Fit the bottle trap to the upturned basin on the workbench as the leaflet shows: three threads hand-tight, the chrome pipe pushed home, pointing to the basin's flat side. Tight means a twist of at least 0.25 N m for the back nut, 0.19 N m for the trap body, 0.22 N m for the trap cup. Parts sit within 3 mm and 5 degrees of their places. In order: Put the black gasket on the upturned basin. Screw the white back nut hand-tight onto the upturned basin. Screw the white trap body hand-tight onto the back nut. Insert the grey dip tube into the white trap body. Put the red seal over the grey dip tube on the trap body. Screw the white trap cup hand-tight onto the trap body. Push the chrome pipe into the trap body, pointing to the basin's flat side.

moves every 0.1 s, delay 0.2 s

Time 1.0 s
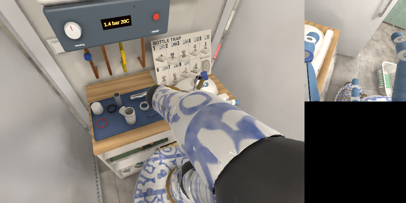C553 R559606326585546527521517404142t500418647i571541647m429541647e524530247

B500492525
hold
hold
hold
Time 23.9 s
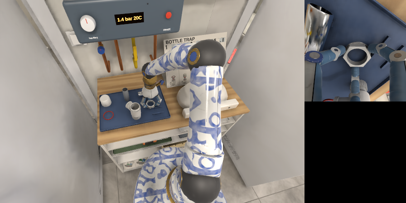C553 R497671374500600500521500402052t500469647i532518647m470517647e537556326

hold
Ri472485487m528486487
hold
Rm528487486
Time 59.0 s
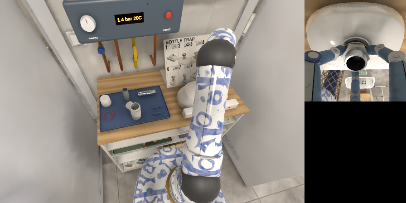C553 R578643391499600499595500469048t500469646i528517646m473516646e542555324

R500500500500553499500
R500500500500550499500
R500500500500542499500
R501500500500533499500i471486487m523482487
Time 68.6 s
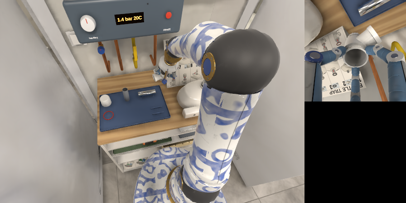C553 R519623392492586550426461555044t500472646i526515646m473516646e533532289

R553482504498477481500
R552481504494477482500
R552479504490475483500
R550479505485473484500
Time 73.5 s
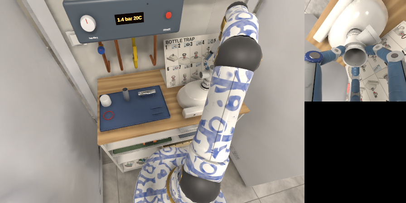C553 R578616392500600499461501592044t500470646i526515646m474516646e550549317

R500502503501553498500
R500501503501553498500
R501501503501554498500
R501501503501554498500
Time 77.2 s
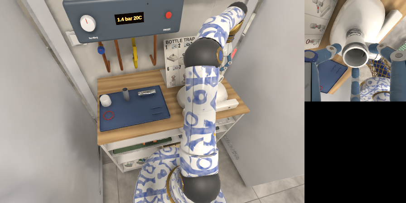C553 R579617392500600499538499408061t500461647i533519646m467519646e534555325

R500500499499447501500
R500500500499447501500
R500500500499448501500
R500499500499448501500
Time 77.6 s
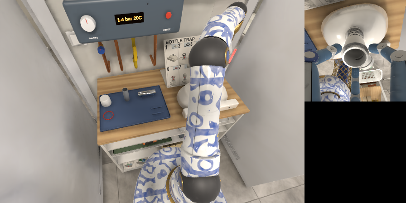C553 R578617391501600498593499462060t500462647i533519646m467519646e537553323

R500499500499448502500
R501500500499448502500
R500500500499447501500
R500500500500447501500
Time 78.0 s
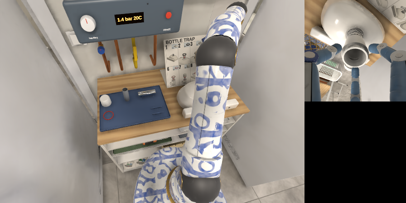C553 R578617391501600498592500538060t500462647i533519646m467519646e541551321

R500500500500448501500
R500500500499448501500
R500500500499447501500
R500499499499447501500
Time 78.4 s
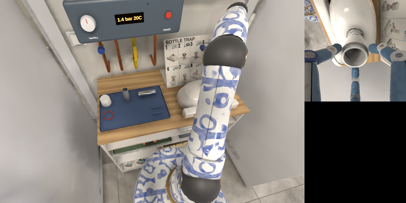C553 R578617391500600499538500592060t500462647i533519646m467519646e544550319

R500499499499448501500
R500500500499447501500
R500500500499447501500
R500500500499448501500
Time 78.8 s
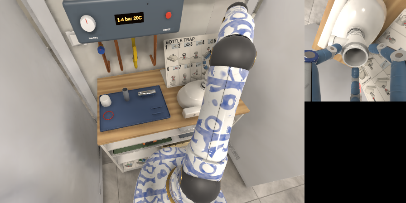C553 R578617391500600499462501592060t500462647i533519646m467519646e548549317

R500500500499448501500e504499498
R500500500500448500500
R500500500500447501500
R500500499499448501500
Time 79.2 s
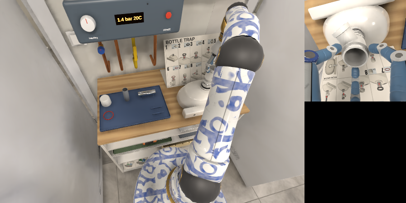C553 R578617391500600498408501538060t500462647i533519646m467519646e551549316

R500500500499448501500
R500500500500448500500
R500500500500447500500
R500499500499450501500
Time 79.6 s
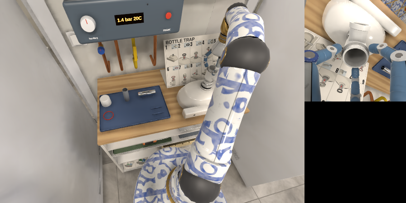C553 R578617391500600498404500471060t500462647i533519646m467519646e554549315

R500499500499461501500
R500501500500472501500e515503495
R499502499500477500500e532508492
R501501499500478500500e545515491
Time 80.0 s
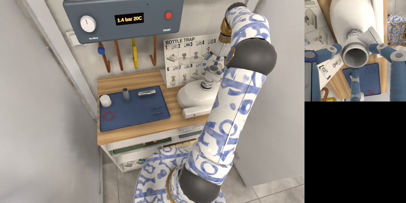C553 R578617391500600498455499411060t500462647i533519646m467519646e557549314

R502498501500481501500e545521493
R500497501501490501500
hold
R498499500
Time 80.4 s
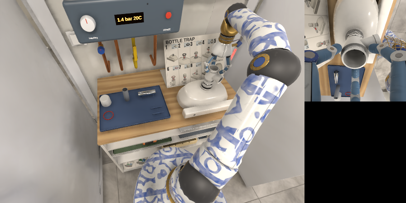C553 R578617391501600498486498401060t500462647i533519646m467519646e573555311

hold
Rt500504500i497498500m502498500
Rt500505500i496498500m503498500
R499500500t500505500i496498500m503498500
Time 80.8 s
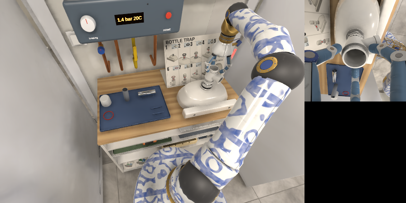C553 R579617391501600499488499401060t500462647i533519646m467519646e574556310

Rt500505500i496498500m503498500
Rt500505500i496498500m503498500
Rt500505500i496498500m503498500
Rt500505500i496497500m503498500
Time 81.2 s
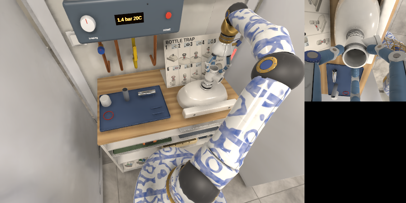C553 R578617391500600499488499401051t500467647i529517646m470517646e574556310

Rt500500499i499499500m504498500
Rt500503499i498498499m502499500
Rt500511496i487492495m512493496
Rt500520492i477487489m522488490
Rt500523490i473484486m527485486
R500500500500506500500m526485487
R500500500500526500500e499499500
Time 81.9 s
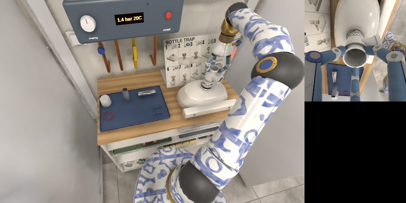C553 R578617391500600499488499401044t500471646i526515646m473515646e574556310

R500500500501544499500i473485486
R500500500501552499500
R500500500501554499500
R500500500501553499500
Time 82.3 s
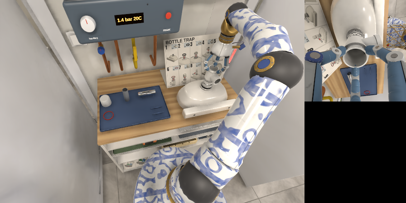C553 R578617391500600498446499416044t500471646i526515646m474516646e573555311

R500500501501553499500
R500500501501553499500
R500500501501553499500
R500500501501553499500
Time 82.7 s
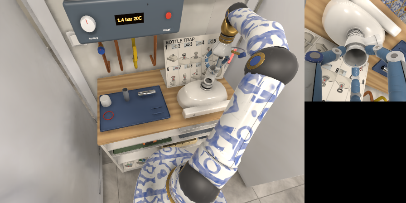C553 R578617391500600498402500480044t500472646i526515646m474516646e569553311

R500500501501553498500
R500500501501553498500e493498501
R500501501501553499500t500522491i472486486m524484487
R501501501501553499500
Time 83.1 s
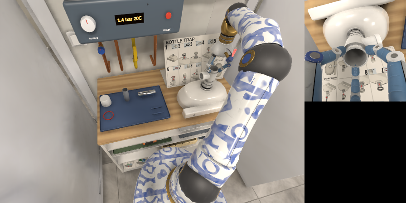C553 R578617391500600498417501556044t500471646i526514646m474516646e565551312

R500500502501554498500
R501500502501554498500
R501501502501553498500
R501501501501553498500
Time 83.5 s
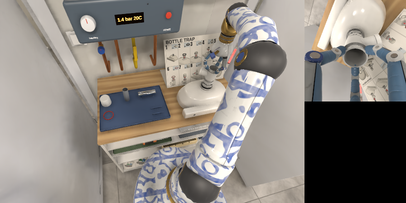C553 R578617391499600499481501598044t500471646i526514646m473515646e562550313

R501500501500553498500
R501500501500554498500
R501501501501553498500
R501501501501553498500
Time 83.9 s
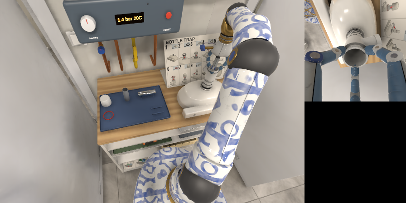C553 R578617391500600498557501582044t500471646i526514646m473515646e558549314

R502501501500553499500
R502500501500554499500e495501503
R501501500501554499500
R501501500501554498500
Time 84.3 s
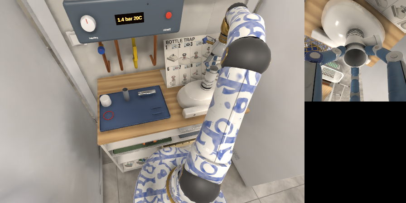C553 R578617391500600499599501517044t500471646i525515646m473515646e554549315

R501501500500553499500
R501501501500553499500
R501501500501553499500
R501501500501553498500
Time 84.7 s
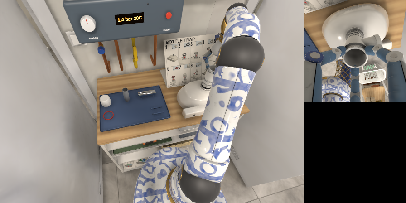C553 R578617391500600499581499441044t500471646i525515646m473515646e551549316

R501501500501553499500
R500501500501553499500
R500501500501549499500
R500501500500538499500
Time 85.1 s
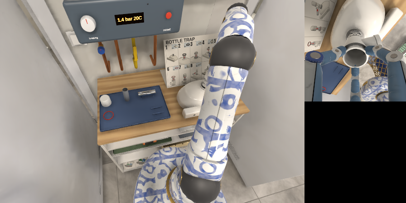C553 R579617392500600499515499401044t500472646i525515646m473516646e548550318

R500502500500528499500e485505508
R500502499500523499500e469512516
R500503499500522499500e458522524
R499501500500517499500e463524523
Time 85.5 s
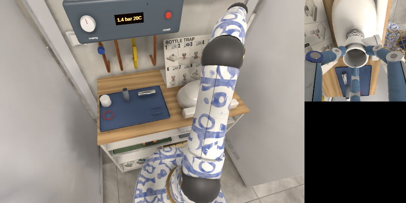C553 R579617391499600498462498407044t500472646i525515646m473516646e543551320

R499501501500508498500
R499501500
hold
hold
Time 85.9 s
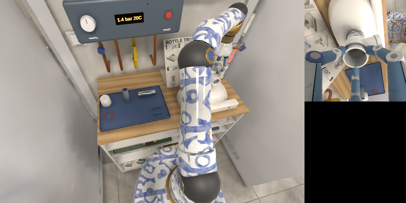C553 R579617392500600499444499417044t500472646i526515646m473516646e531558328

Rt500512496i484492494m514490494
Rt500501500i498499500m501499500
R499501500500498500500t500499500i501500500m499500500
R499501500500497500500t500499500i501501500m498501500
R500501500500495500500t500499500i502501500m498501500
R499501500500490500500t500498500i502501500m498502500
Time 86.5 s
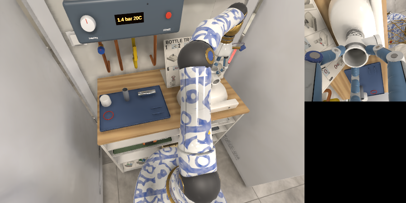C553 R579617392500600499445499416047t500470647i527516647m472516646e531558328

R500500500499474500500t500493500i506503500m495503501
R500500500499457501500t500492500i506503500
R500500500499448501500t500492499m497502500
R500500499500447501500t500498500i501501500m499500500
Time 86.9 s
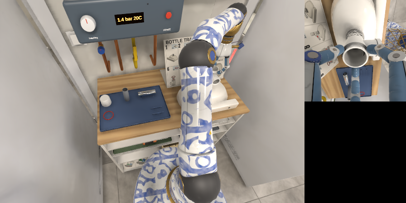C553 R579617392501600498471499404055t500465647i531518647m469518646e531558327

R500499500500448501500
R500499500499447501500t500502500e506496497
R500500500499447501500
R500500500499447501500
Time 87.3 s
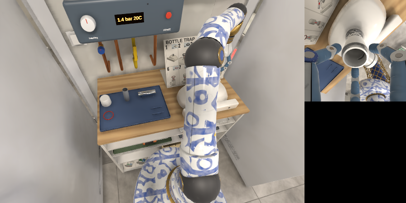C553 R579617391501600499547499412061t500461647i533520647m467519647e534555324

R501499500499447501500
R500499500499447501500
R500500500499447502500
R500500500499448502500
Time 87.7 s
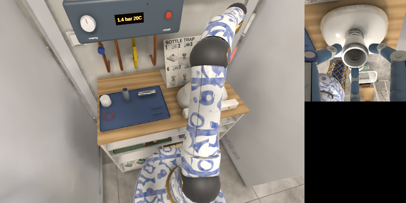C553 R579618391501600499596499471060t500462646i533520647m467519647e537553323

R500500500499447501500
R500500499499448501500
R500500499499448501500
R500500500500448501500
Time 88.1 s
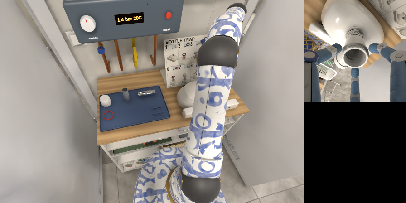C553 R578618391501600498588500548060t500462646i533520647m467519647e541551321

R500499500500448501500
R500499500499447501500
R500500500499447501500
R500500500499448501500
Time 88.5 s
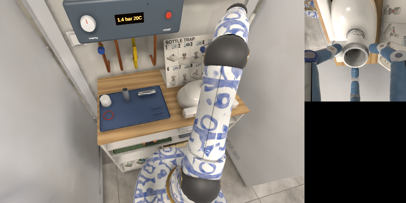C553 R578618391501600499529501596060t500462646i533520647m467519647e544550318

R500499500499447501500
R500499500499447501500e505500499
R500500500499448501500
R500500500499448501500
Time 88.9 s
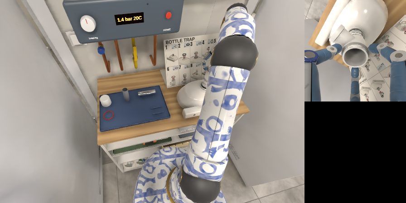C553 R578617391500600499452501588060t500462646i533520647m467519647e548549317

R500500500499447501500
R500500500500447501500
R500500500500448501500
R500500500499448500500
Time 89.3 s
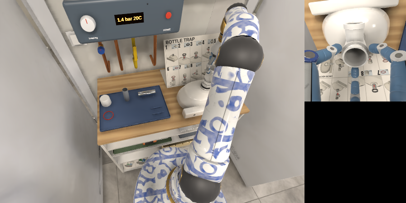C553 R578618391500600498404500528060t500462646i533520647m467519647e551549316

R500500500499448500500
R500500500500447501500
R500500499500447501500
R500500500499450501500
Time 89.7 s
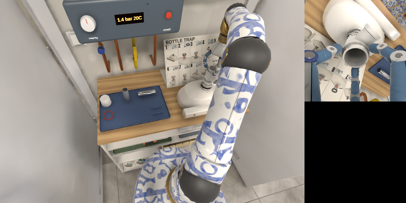C553 R578618391501600498412500452060t500462646i533520647m467519647e554549315

R500499500499461500500
R500501500500471501500e514502496
R499501499500477501500e531507492
R500501500500478501500e545516491
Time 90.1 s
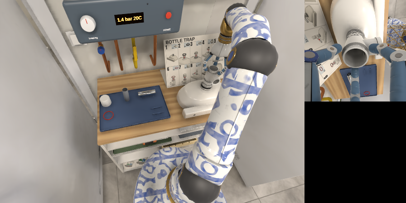C553 R578618391501600498460499409060t500462646i533520647m467519647e557549314

R501498500500482500500e544520493
R501497501501490500500
hold
hold
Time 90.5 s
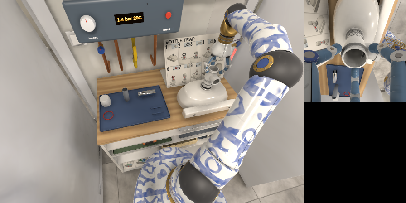C553 R578618391501600498486498401060t500462646i533519647m467519647e573555311

R499500500
hold
hold
R499499500
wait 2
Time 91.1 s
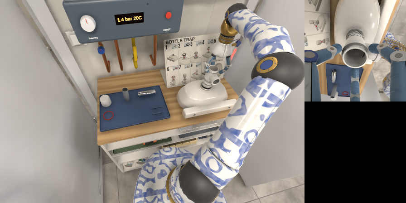C553 R578618391501600499489499401060t500462646i533519647m467519647e575555310

hold
Rt500503500i496498500m504498500
Rt500504500i496497500m505498500
Rt500505500i496497500
Rt500504500i496497500m505498500
Rt500504500i495497500m504497500
Rt500504500m504497500
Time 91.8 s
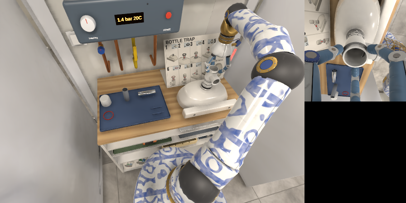C553 R578617391501600499489499401052t500466646i530517647m471517647e574555310

Rt500504500i499500500m505497500
Rt500502500i496498499m504498499
Rt500510497i485492494m514492494
Rt500518493i475486488m524486488
R500501500500507500500t500522491i471484485m528484485
R500501500500527500500t500521491i472484485
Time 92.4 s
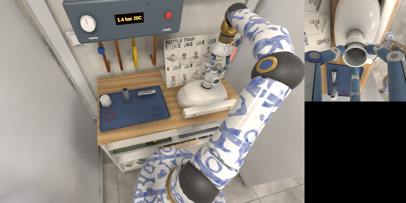C553 R578617391501600499489499401046t500470647i527515647m474515647e574555310

R500500500501545500500
R500500501501553499500e493496500
R500500500501554499500
R500501500501554499500
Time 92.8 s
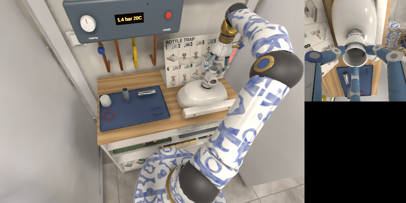C553 R578617391500600499455499411044t500471646i526515646m474515646e573554310

R500500500501554499500
R500500501501554499500
R500500501501554499500
R500500501501555499500
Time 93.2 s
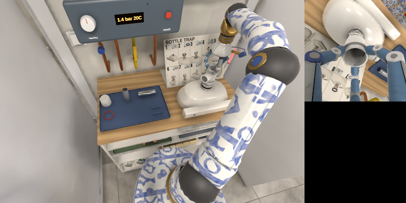C553 R578617391500600499404500471044t500471646i526515646m474514646e569552311

R500500501501554499500
R500500501501554499500
R500500501501554499500
R500500501501554499500i473484486m528486486
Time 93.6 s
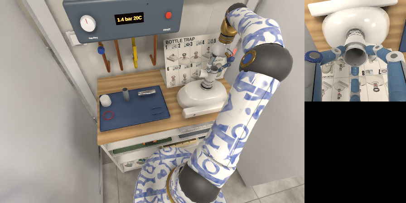C553 R578617391500600499408501540044t500471646i526515646m474514646e565551312

R500500501501553499500e494498501
R500500501500554498500
R500501501500554498500
R499501501501554499500
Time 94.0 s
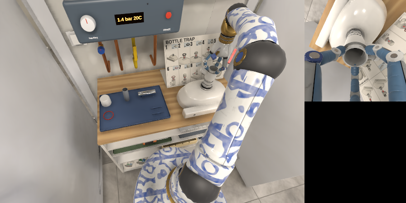C553 R578618391500600499475501597044t500470646i526515646m474514647e561550313

R500501500501553499500
R500501501500553499500
R500501501500554499500
R500501501501555499500m528487485
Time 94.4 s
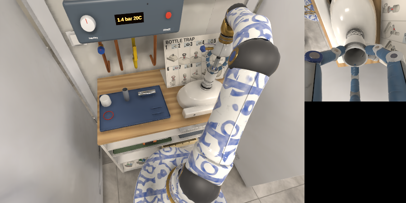C553 R578618391500600499552501585044t500470646i526515646m474514647e558549314

R500501501501555499500
R500501501501554499500
R500501501501553499500e495500502
R500501501501554499500
